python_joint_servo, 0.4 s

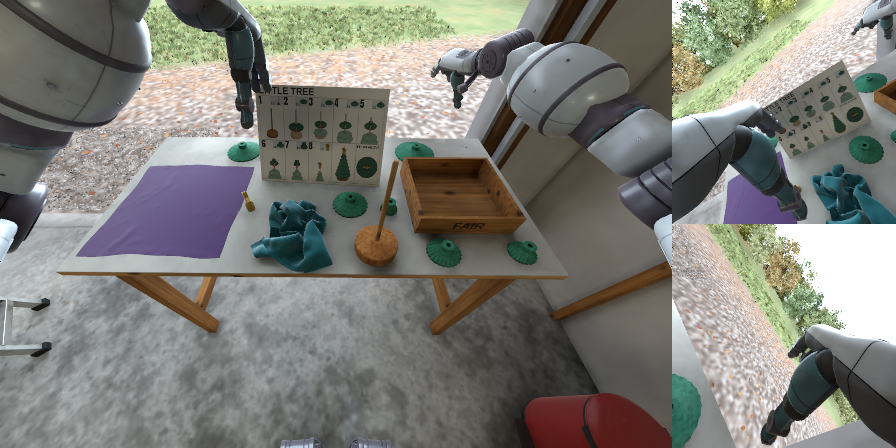R joints 105 41 -68 61 60 -34 -11, 1079 -376 227, 51 -20 -84, 80 48 37, 85, tips 21 -14 152, 22 129 153, 8 55 93. L joints 100 41 -43 121 57 -111 57, 678 153 365, 0 0 -100, -100 0 0, 119, tips 22 14 152, 30 -130 154, 6 -130 154. Torso joints 418. Base. Head 0 52. Camera 218 0 564, 62 0 -78, 0 -100 0
right.servo_j([1.831, 0.719, -1.181, 1.069, 1.044, -0.592, -0.185])
right.gripper.move(0.085)
right.move_thumb(0.021, -0.014, 0.152)
right.move_index(0.022, 0.129, 0.153)
right.move_middle(0.008, 0.055, 0.093)
left.servo_j([1.747, 0.720, -0.756, 2.117, 0.987, -1.932, 0.987])
left.gripper.move(0.119)
left.move_thumb(0.022, 0.014, 0.152)
left.move_index(0.030, -0.130, 0.154)
left.move_middle(0.006, -0.130, 0.154)
torso.move(0.418)
base.move(0.000, 0.000, 0.000)
head.move(-0.001, 0.901)

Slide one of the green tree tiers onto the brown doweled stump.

right.servo_j([1.860, 0.695, -1.199, 0.951, 1.357, -0.739, -0.045])
right.gripper.move(0.086)
right.move_index(0.022, 0.130, 0.153)
right.move_middle(0.009, 0.054, 0.094)
